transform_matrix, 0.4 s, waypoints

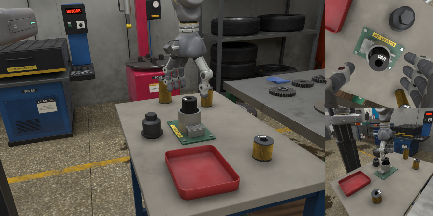R 616 88 162, 0 0 -100, -54 84 0, 102, tips 0 -64 176, 30 61 178, 0 62 178, -30 61 178. Camera 438 -731 429, 10 92 -38, 99 -12 -5
matrix: -0.841 -0.540 -0.001 0.616 -0.540 0.841 0.001 0.088 0.000 0.002 -1.000 0.162; gripper: 0.102; thumb: 0.000 -0.064 0.176; index: 0.030 0.061 0.178; middle: 0.000 0.062 0.178; ring: -0.030 0.061 0.178

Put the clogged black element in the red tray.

matrix: -0.842 -0.540 0.000 0.617 -0.540 0.842 0.001 0.087 -0.001 0.001 -1.000 0.125; gripper: 0.073; thumb: 0.000 -0.051 0.176; index: 0.030 0.045 0.178; middle: 0.000 0.043 0.178; ring: -0.030 0.043 0.178
